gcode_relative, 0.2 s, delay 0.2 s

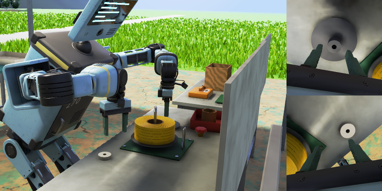R 369 -144 903, 0 0 -100, -57 -82 0, 68. L 433 263 874, 0 0 -100, 34 -94 0, 56. Base. Camera 945 -1221 1361, -38 89 -25, 92 40 3

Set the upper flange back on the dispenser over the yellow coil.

T1 G91 G1 X-5.5 Y-8.2 Z-14.1
